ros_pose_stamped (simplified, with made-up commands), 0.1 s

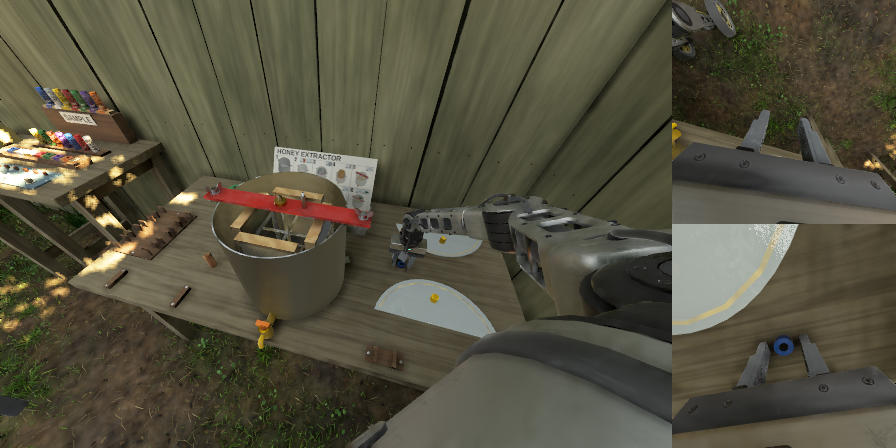R 425 -471 15, 0 0 -100, 67 74 0, 42. L 425 422 200, -1 0 -100, 59 81 0, 40. Base. Head -28 44. Camera 113 -39 672, 64 -34 -69, -47 -88 0
right_pose: {position: {x: 0.4249, y: -0.4713, z: 0.0147}, orientation: {x: -0.361, y: -0.933, z: -0.002, w: 0.000}}
right_gripper: {position: 0.0421}
left_pose: {position: {x: 0.4251, y: 0.4220, z: 0.2001}, orientation: {x: -0.308, y: -0.951, z: 0.000, w: 0.003}}
left_gripper: {position: 0.0404}
base: {forward: 0.0000, left: 0.0000, turn_left: 0.000}
head: {pan: -0.490, tilt: 0.767}

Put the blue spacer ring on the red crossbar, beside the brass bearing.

right_pose: {position: {x: 0.4248, y: -0.4714, z: 0.0148}, orientation: {x: -0.365, y: -0.931, z: -0.002, w: 0.000}}
right_gripper: {position: 0.0022}
left_pose: {position: {x: 0.4250, y: 0.4220, z: 0.2001}, orientation: {x: -0.308, y: -0.951, z: 0.000, w: 0.003}}
base: {forward: -0.0001, left: 0.0000, turn_left: 0.000}
